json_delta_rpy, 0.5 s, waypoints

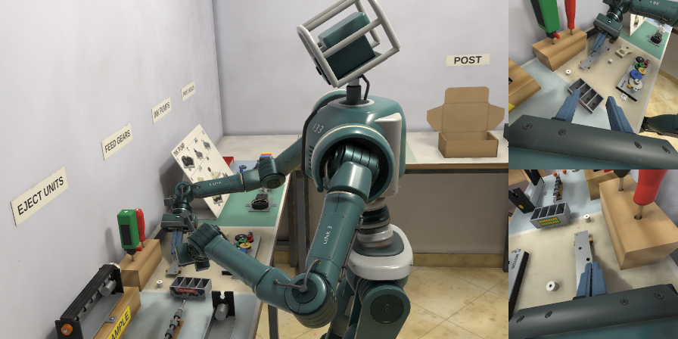R 573 -113 31, 3 77 -64, 100 -4 0, 1. L 448 132 135, 31 -71 -63, -91 -41 1, 49. Base. Camera 141 1297 780, 11 -94 -32, -99 -10 -6

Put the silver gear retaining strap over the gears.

{"right": {"position": {"x": -35.9, "y": -4.6, "z": 38.3}, "grip": 0.00}, "base": {"forward": -0.2, "left": -0.1, "turn_left": 0.0}}
